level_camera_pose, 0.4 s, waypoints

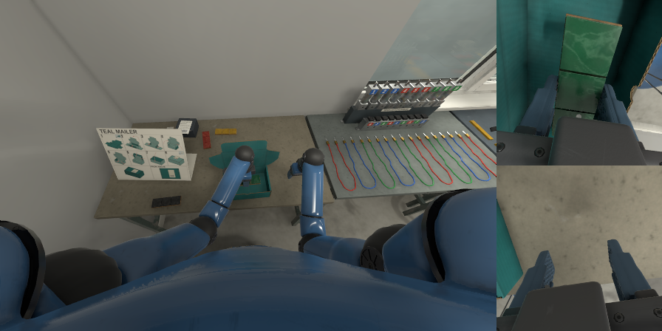R 244 741 403, -2 98 19, 100 0 10, 64. L -14 765 388, 0 100 0, 10 0 -100, 49. Base. Camera 858, 0 85 53, 100 0 0
R561685351498598519600500510064 L496691347500600500510500400049 B500500500

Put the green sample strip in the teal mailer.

L498709347500600500510500400039
